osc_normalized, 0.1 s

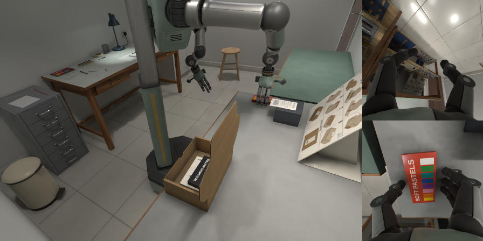R 503 -258 800, 1 0 -100, -63 -78 -1, 78, tips 0 -47 145, 23 48 147, 0 49 147, -23 48 147. L 282 139 735, 41 0 -91, 0 100 0, 99, tips 0 49 145, 23 -19 146, 0 -69 146, -23 -47 147. Base. Camera -130 -1131 1388, 13 81 -58, 97 -22 -9

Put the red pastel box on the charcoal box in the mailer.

[0.000, 0.000, 0.000, 0.000, 0.000, 0.000, -0.17, 0.000, 0.000, 0.000, 0.000, -0.007, 0.000, 0.000, 0.000, 0.000, 0.000, -0.007, 0.000, 0.000, 0.000, 0.000, 0.000, 0.000, 0.000, -0.58, 0.000, 0.000, 0.000, 0.000, 0.000, 0.000, 0.000, 0.000, 0.000, 0.000, 0.000, 0.000, 0.000, 0.000, 0.000]
